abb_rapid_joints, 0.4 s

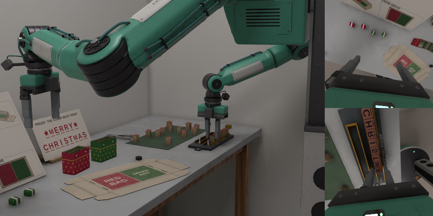R joints -19 54 -22 112 38 -70 133, 305 -394 43, 0 0 -100, -99 16 0, 28. L joints 41 42 -46 94 56 -98 36, 593 303 234, 0 0 -100, 0 -100 0, 110. Torso joints 829. Base. Camera -117 1284 486, 35 -92 -19, -94 -35 -1
T_ROB_R: MoveAbsJ [-19.1,54.3,-22.5,112.4,38.2,-69.9,132.8], vmax, fine, tool0;
T_ROB_R: g_MoveTo 27.6;
T_ROB_L: MoveAbsJ [41.2,41.8,-45.8,94.1,56.0,-98.0,35.9], vmax, fine, tool0;
T_ROB_L: g_MoveTo 110.0;
Set_torso [829.5];
Set_base [0.0,0.0,0.0];

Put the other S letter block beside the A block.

T_ROB_R: MoveAbsJ [-14.2,53.9,-23.4,113.4,39.7,-74.6,130.5], vmax, fine, tool0;
T_ROB_R: g_MoveTo 30.6;
T_ROB_L: MoveAbsJ [41.2,41.7,-45.8,94.0,56.1,-98.0,35.9], vmax, fine, tool0;
